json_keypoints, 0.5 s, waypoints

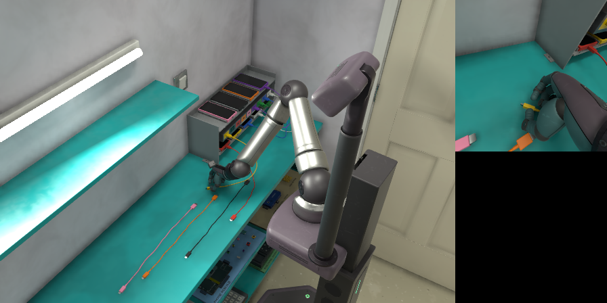R 543 -37 816, 27 36 -90, 74 -68 -5, 8, tips 17 30 107, 18 63 108, 6 43 74, -10 40 64, -22 40 58. Base. Camera -342 1022 2165, 46 -61 -64, -79 -61 1
{"arm": {"points": [510.8, -79.5, 924.0, 532.3, -27.5, 817.1, 552.9, -46.4, 815.7], "thumb": [17.1, 30.3, 106.5], "index": [18.1, 63.2, 107.6], "middle": [5.9, 43.4, 73.6], "ring": [-9.6, 40.5, 64.0], "little": [-21.6, 40.4, 57.6]}, "base": [0.0, 0.0, 0.000]}

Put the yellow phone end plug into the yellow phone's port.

{"arm": {"points": [510.6, -79.3, 903.8, 531.9, -27.2, 796.9, 552.6, -46.2, 795.4], "thumb": [17.1, 30.0, 106.6], "index": [18.1, 63.4, 107.5], "middle": [5.7, 43.5, 73.9], "ring": [-9.5, 40.5, 65.7], "little": [-21.1, 39.0, 59.4]}, "base": [0.2, 0.0, 0.000]}
